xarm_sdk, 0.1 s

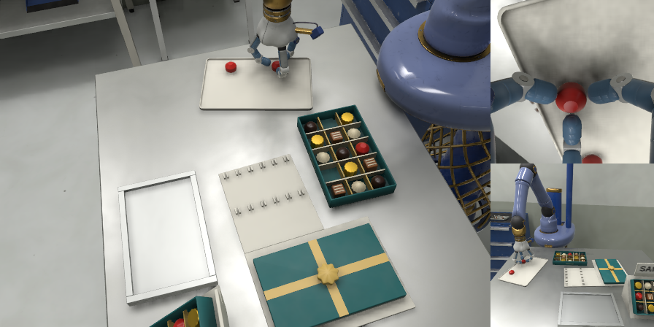R 452 -58 913, 0 -1 -100, 80 61 0, 31, tips 0 -23 132, 20 12 133, -20 11 132. Camera 581 743 1657, -2 -58 -82, -99 12 -6
arm.set_servo_cartesian([451.7, -58.1, 913.3, -179.7, 0.2, 127.2])
arm.set_gripper_position(183)
arm.move_thumb(0.0, -23.3, 132.1)
arm.move_index(20.2, 12.1, 132.8)
arm.move_middle(-19.9, 11.3, 132.2)

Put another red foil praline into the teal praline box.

arm.set_servo_cartesian([450.9, -58.0, 912.9, -179.8, 0.2, 127.2])
arm.set_gripper_position(159)
arm.move_thumb(0.0, -20.3, 133.1)
arm.move_index(17.2, 10.1, 132.9)
arm.move_middle(-17.9, 10.3, 133.2)
